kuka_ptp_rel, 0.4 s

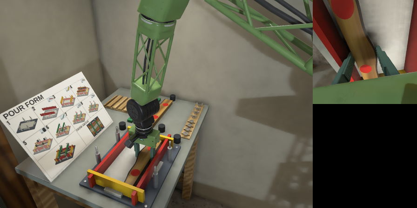R joints -7 60 107 0 13 -109, 825 89 31, 0 0 -100, 90 43 0, 56. Torso joints 862. Base. Camera 308 463 663, 66 -55 -51, -65 -76 0

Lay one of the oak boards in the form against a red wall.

PTP_REL {A1 -0.03, A2 0.07, A3 -0.02, A4 -0.49, A5 -0.08, A6 0.49}
GRIP(70.7)
